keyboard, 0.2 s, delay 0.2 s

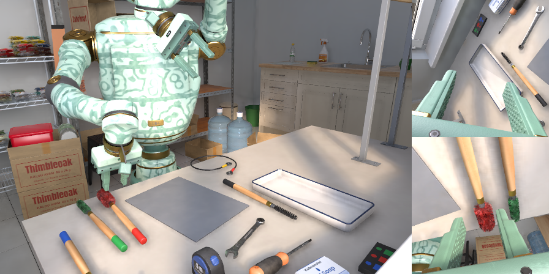R -245 355 729, -25 91 32, -79 0 -61, 38. L -14 60 790, 63 68 -38, -61 74 29, 59. Base. Camera 462, -1 31 95, 100 2 0

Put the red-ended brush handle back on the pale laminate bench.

R> r11
